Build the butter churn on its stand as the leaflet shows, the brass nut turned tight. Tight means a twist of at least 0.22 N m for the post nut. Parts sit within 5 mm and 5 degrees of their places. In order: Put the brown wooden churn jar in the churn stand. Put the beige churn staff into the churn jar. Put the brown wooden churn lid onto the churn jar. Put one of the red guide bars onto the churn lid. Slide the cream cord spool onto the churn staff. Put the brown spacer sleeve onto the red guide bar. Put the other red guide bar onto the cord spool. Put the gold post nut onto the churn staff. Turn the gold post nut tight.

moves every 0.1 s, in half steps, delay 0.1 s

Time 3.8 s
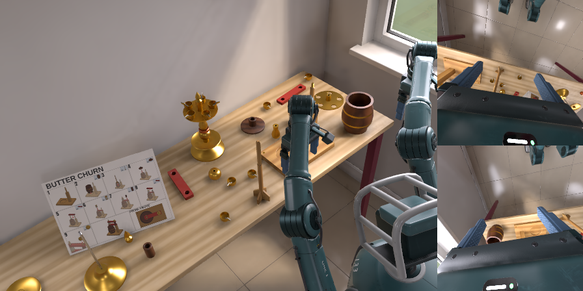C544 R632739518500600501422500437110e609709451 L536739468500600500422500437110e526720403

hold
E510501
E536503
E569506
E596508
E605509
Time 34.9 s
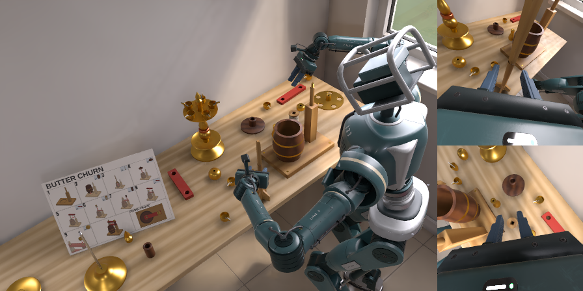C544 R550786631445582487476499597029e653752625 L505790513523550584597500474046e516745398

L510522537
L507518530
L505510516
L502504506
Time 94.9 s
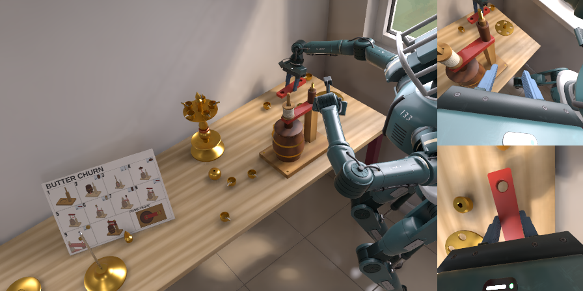C544 R555830679481597484436500577039e630765652 L577760552524570568594502465052e567729440

hold
hold
R499472488
R498442472
R494418446
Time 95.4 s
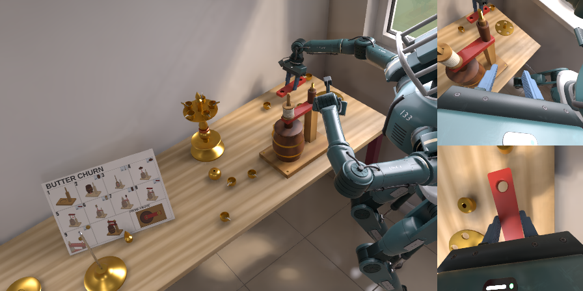C544 R555826677481597484436500577039e631764652 L577760552524570567594502465052e567729440

R491414424500502500500
R488412412
R490414410
R490414408
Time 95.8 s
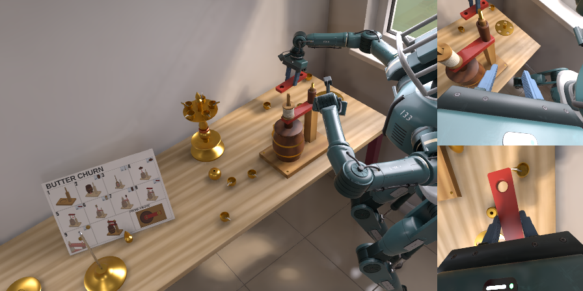C544 R553809662480597485437500578039e637758654 L577760552524570568594502465052e567730440

R490414408498502500500e490480500
R490414408e481480498
R490414408
R490414408500502500500
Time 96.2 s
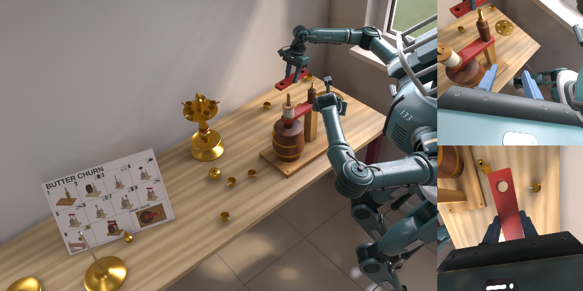C544 R551791643480597484438500578039e636754654 L577760552524570567594502465052e567730440

R490414408
R490416408
R490416408498502500500
R493418405
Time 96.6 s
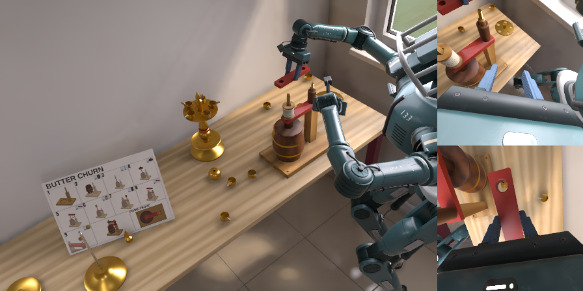C544 R549773624480597485439499579039e627751652 L577760552524570568594502465052e567730440

R495420403e436464469
R498422400e446446469
R502426399500502500500e454434467
R511440395e462438468
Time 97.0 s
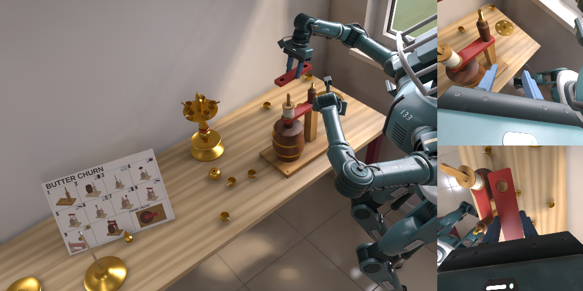C544 R548758606480597485439500579039e615744646 L577760552524570568594502465052e567729440

R519454393e468444468
R521480411e476464475
R517500437e484482483
R509508469e492498494
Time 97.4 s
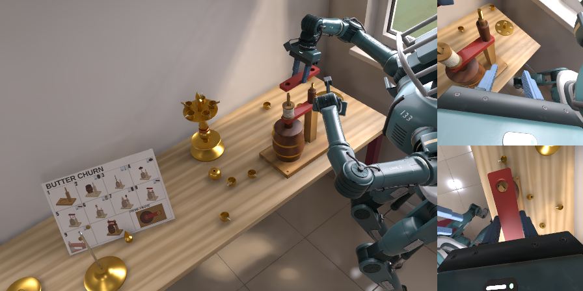C544 R551749584479597486440499580039e608733640 L577760552524570568594502465052e567730440

hold
R500500500
hold
hold
R498512500500502498500
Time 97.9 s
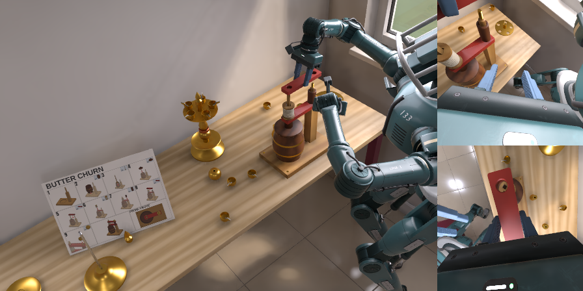C544 R552750581479597485440500580039e607732639 L577760552524570568594502465052e567730440

R496522501
R496528501
R498526500
R500528500 L500500500
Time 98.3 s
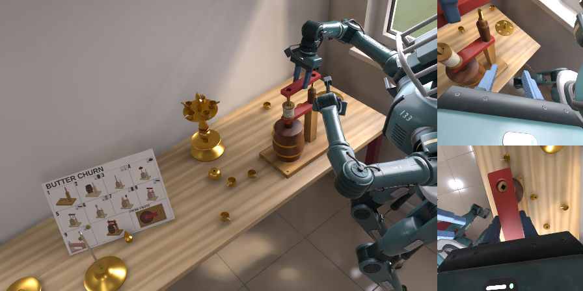C544 R551754581480597485441501581039e607734640 L577760552524570568594502465052e567730440

R500530498
R500530500
R498530500
R500530500
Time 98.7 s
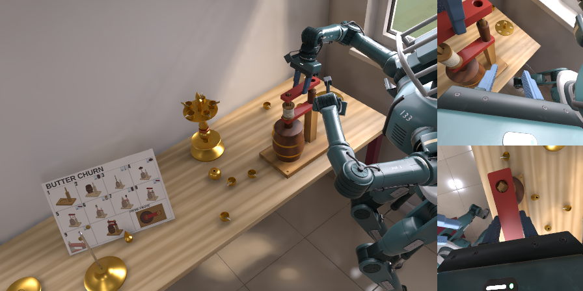C544 R551760581480597485441500581039e608737641 L577760552524570568594502465052e567730440

R500530500
R500526500
R500520500
R500512500
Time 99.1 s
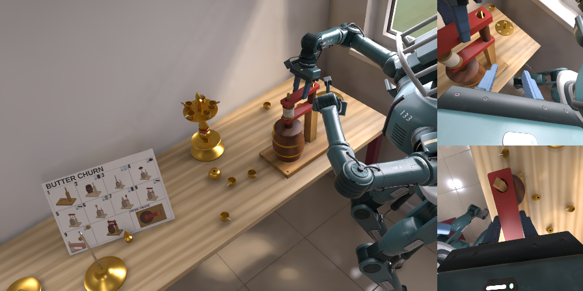C544 R551766581480597485441500581039e608740642 L577760552524570568594502465052e567730440

hold
hold
R500502500500500500518
hold
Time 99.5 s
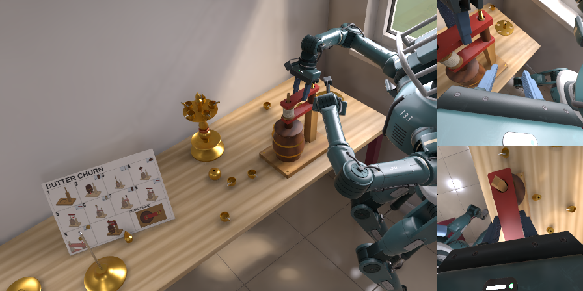C544 R551767581480597485441500581039e609740642 L577760552524570568594502465052e567730440

hold
hold
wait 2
R498484502
R495458507
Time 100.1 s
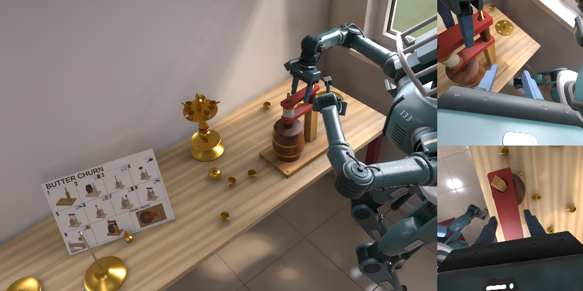C544 R551767581480597485441500581057e609740642 L577760552524570568594502465052e567730440

R484456528500502498510
R465484563502508498500
R451520593503512495500
R449542602505514493500
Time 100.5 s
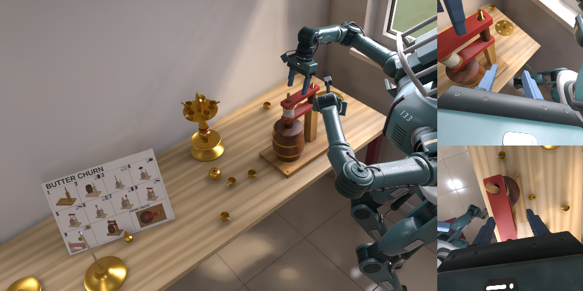C544 R549761585481597485442501581067e609738642 L577760552524570568594502465052e567730440

R459554599505514493500
R468576604508518492500
R484588602509518494500e532522522
R509578592507518494500
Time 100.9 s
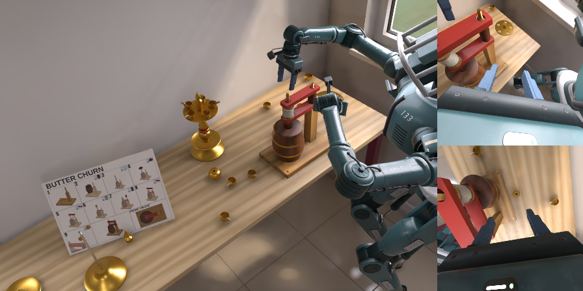C544 R539772608486598490452502587067e611743644 L577760552524570568594502465052e567730440

R527578584506520492500
R534584578506520490500
R543586574504518491500
R551584571504518491500
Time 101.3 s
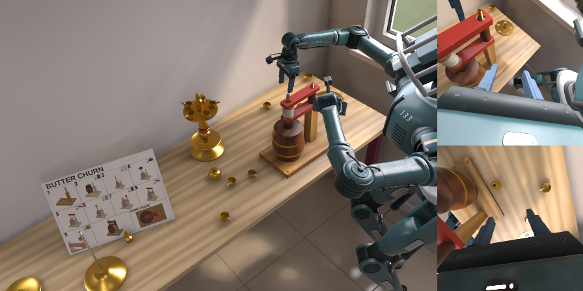C544 R543788626490599496464501593067e620748649 L577760552524570568594502465052e567730440

R556584567502518491500
R556586565502516491500
R555586563503516493500
R552588560503514493500
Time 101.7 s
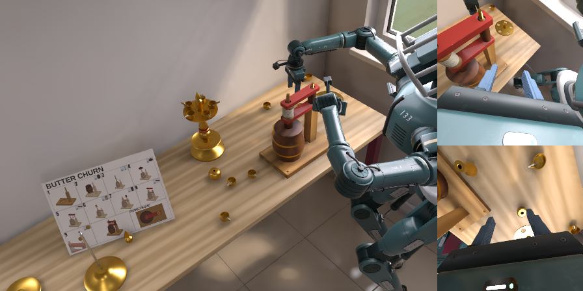C544 R555806641496600498476501597067e631752653 L577760552524570568594502465052e567730440

R542584548501510494500
R525574527501506496500
R510552510
R502524502
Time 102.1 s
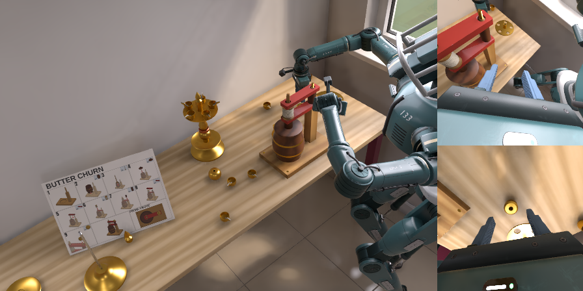C544 R563823650501600499484501599067e637755655 L577760552524570568594502465052e567730440

hold
hold
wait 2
R502518500
R504538499500502500500
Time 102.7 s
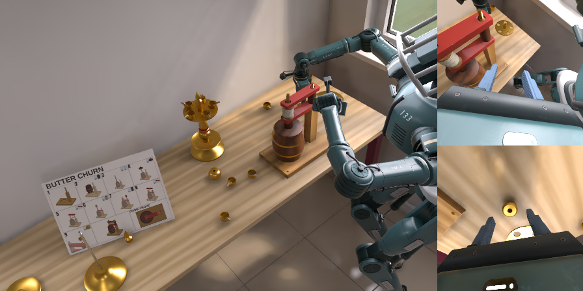C544 R564827650501600500484500599067e637756654 L577760552524570568594502465052e567730440

R504552499
R500552500
R500546500
R500538500e487502497
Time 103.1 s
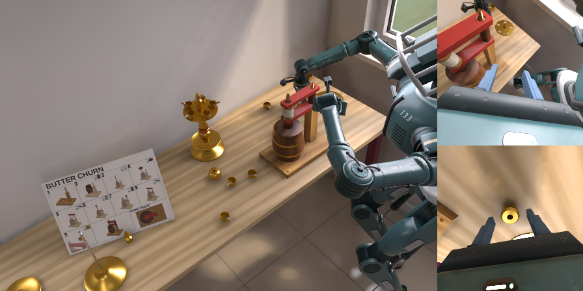C544 R564837650501600500485500599067e635759654 L577760552524570568594502465052e567730440

R500522500e491502498
Re496502499
hold
hold
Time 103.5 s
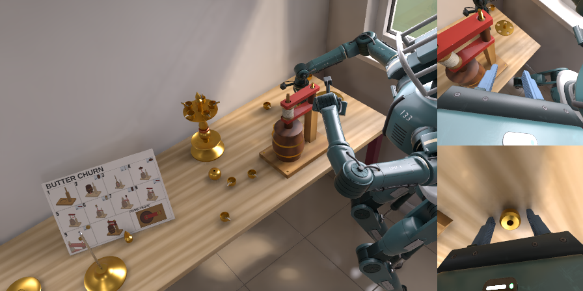C544 R564841650501600500485500599067e634759653 L577760552524570568594502465052e567730440

hold
R500500500500500500460
R500500500500500500460
R500500500500500500460
R500500500500500500460
R500500500500500500460
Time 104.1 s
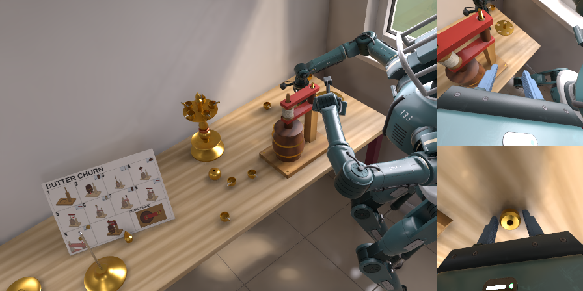C544 R564841650501600500485500599048e634759653 L577760552524570568594502465052e567730440

R500500500500500500460
hold
hold
R500488500
R500466500
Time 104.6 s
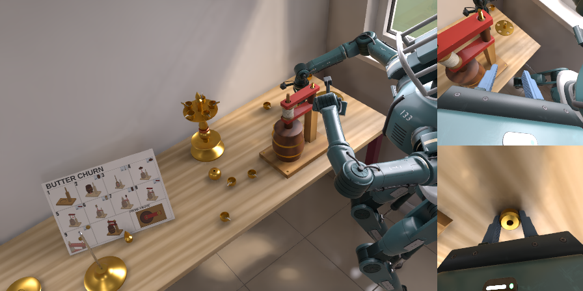C544 R564841650501600500485500599039e634759653 L577760552524570568594502465052e567730440

R500448500
R500442500
R500456500
R500478500
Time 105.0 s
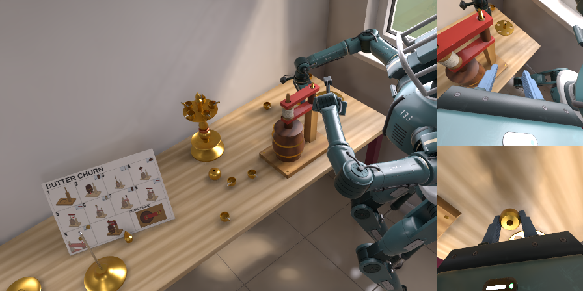C544 R564831650500600500485500599039e636757654 L577760552524570568594502465052e567730440

hold
hold
R498468492500490500500
R498438482500480500500
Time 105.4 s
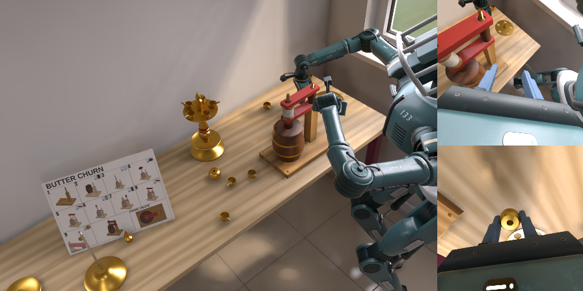C544 R564829650501600500484500599039e637756654 L577760552524570568594502465052e567730440

R497414468500462500500
R499412457500448500500
R496414454500440500500
R494422456500438500500
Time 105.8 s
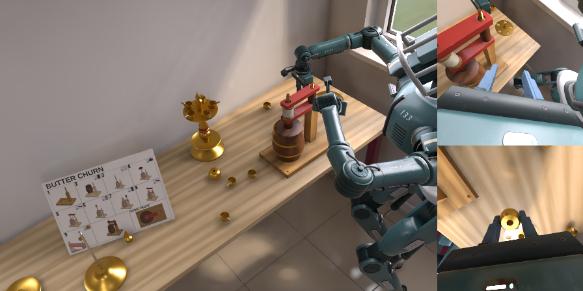C544 R564812643500600500456500590039e637753655 L577760552524570568594502465052e567730440

R495428458500438500500
R493430461500438500500
R493432461500438498500e476480495 Le500500500
R492434463500440498500
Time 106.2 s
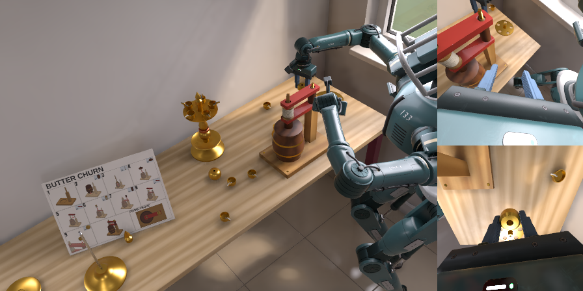C544 R562797635500600500421500562039e635751654 L577760552524570568594502465052e567730440

R492438465500440500500
R490438465500438500500
R490438465500438500500
R491438467500438500500
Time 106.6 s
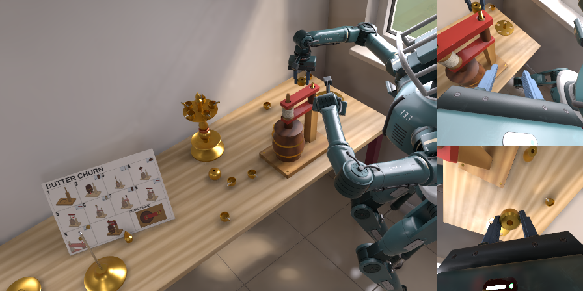C544 R561786628501600500404501527039e629747653 L577760552524570568594502465052e567730440

R491438467500438500500
R490438465500440500500e470474486
R490438463500440500500e472460484
R492438463500438500500e478446482
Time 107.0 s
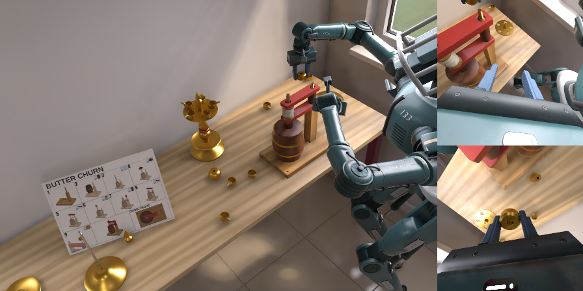C544 R558771620500600500402500478039e623743650 L577760552524570568594502465052e567730440

R495438458500438500500e483438481
R498438453500438500500e485438479
R504440446500438500500e488436476
R513446440500440500500e492438475
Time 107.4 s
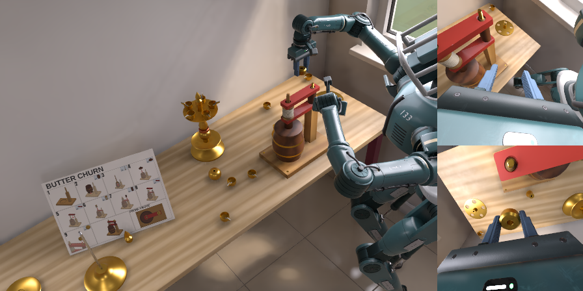C544 R557760613500600500418500443039e619731646 L577760552524570568594502465052e567730440

R527462430500440500500e496456482
R540482423500440500500e495478489
R542504431500452500500e495494495
R534516449500468498500e496502499
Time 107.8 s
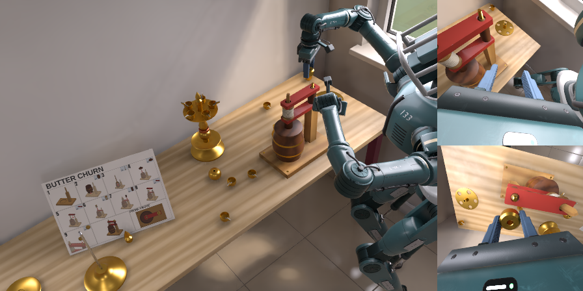C544 R563752597500600501455500411039e617722642 L577760552524570568594502465052e567730440

R519514473498484498500
hold
R502500500
R500500500500500500500
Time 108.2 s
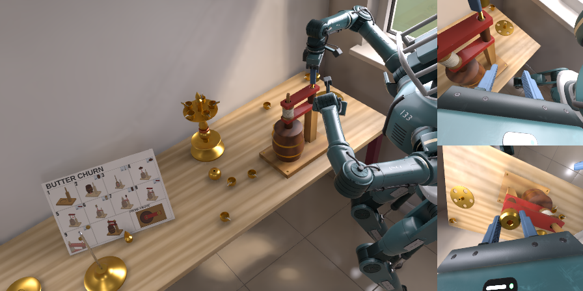C544 R567755592500600500464500407039e617722642 L577760552524570568594502465052e567729440

hold
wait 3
R498502500
R494506501
R492508502502500500500
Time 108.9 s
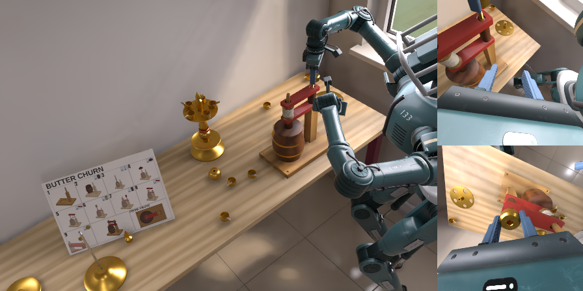C544 R566755592500600500464500407039e617723642 L577760552524570568594502465052e567729440

R492508500
R496510499
R498510500
R500510500
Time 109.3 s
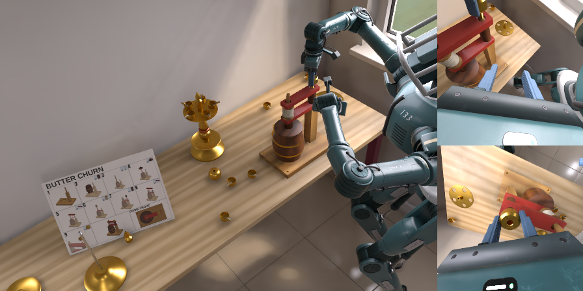C544 R565758592501600501464501407039e616723642 L577760552524570568594502465052e567729440

R500510500
R500512500
R500512500
R502510500
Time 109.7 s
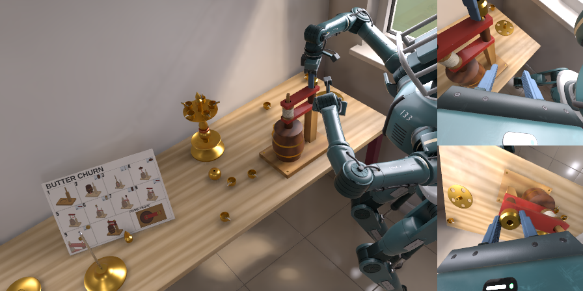C544 R565760592501600501464501407039e616724643 L577760552524570568594502465052e567729440

R502510500
R500508500
R500498500
hold
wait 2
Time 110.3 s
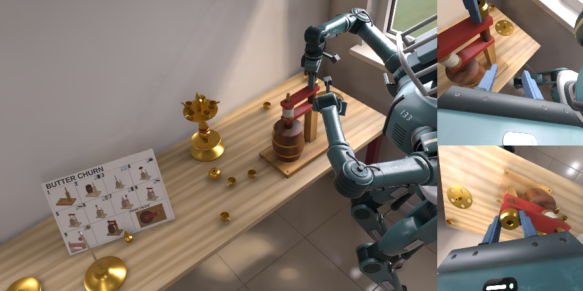C544 R565761592500600501464501407039e616725643 L577760552524570568594502465052e567730440

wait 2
R500498500500524500500
R500498500500552500500
R500498500500582500500
R500498500500600500500e506486499
